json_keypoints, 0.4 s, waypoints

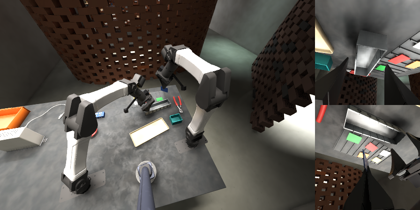R 390 -248 185, 33 32 -89, -64 77 4, 0. L 372 -108 66, 4 -54 -84, 100 7 0, 72. Camera -88 -26 641, 60 -22 -77, -34 -94 0
{"right": {"points": [350.3, -285.9, 291.4, 396.5, -255.7, 184.3, 383.4, -240.0, 185.1]}, "left": {"points": [367.4, -42.2, 166.8, 417.9, -104.2, 66.1, 325.8, -110.9, 66.4]}}

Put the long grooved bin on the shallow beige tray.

{"right": {"points": [350.4, -285.8, 291.4, 396.4, -255.4, 184.4, 383.6, -240.0, 185.1]}, "left": {"points": [368.5, -43.1, 119.2, 417.7, -105.9, 18.3, 325.5, -111.0, 18.8]}}
